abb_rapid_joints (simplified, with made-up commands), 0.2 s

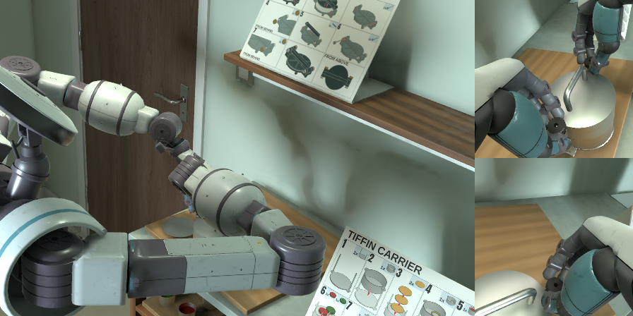R joints 112 31 -93 119 48 -102 135, 685 -9 994, 18 19 -97, 71 -70 0, 19, tips 22 40 152, 34 76 155, 9 82 154. L joints 127 57 -111 109 103 -39 7, 685 146 994, -18 -19 -97, -73 68 1, 19, tips 25 -39 153, 35 -81 155, 9 -76 154. Torso joints 456. Base. Camera -379 -1217 2075, 58 66 -47, 77 -63 7
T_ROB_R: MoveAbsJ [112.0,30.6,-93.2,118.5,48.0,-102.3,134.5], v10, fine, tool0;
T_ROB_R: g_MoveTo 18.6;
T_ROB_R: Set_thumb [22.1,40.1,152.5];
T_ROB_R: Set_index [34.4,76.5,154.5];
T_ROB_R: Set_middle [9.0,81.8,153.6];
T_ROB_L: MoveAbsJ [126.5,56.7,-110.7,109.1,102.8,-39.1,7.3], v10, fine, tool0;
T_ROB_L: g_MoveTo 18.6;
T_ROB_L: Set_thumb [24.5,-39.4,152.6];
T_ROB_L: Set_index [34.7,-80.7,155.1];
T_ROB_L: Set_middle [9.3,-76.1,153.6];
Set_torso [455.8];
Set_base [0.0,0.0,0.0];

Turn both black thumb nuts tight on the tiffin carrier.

T_ROB_R: MoveAbsJ [112.8,33.9,-94.1,120.3,46.8,-94.7,125.1], v80, fine, tool0;
T_ROB_R: g_MoveTo 18.4;
T_ROB_R: Set_thumb [22.1,41.1,151.5];
T_ROB_R: Set_index [34.6,76.6,154.5];
T_ROB_R: Set_middle [9.1,83.2,153.7];
T_ROB_L: MoveAbsJ [128.9,57.2,-113.7,112.2,93.4,-36.8,22.2], v80, fine, tool0;
T_ROB_L: g_MoveTo 19.0;
T_ROB_L: Set_thumb [23.8,-38.9,152.7];
T_ROB_L: Set_index [34.7,-79.7,155.1];
T_ROB_L: Set_middle [9.3,-77.1,153.7];
Set_base [-0.1,0.1,0.0];
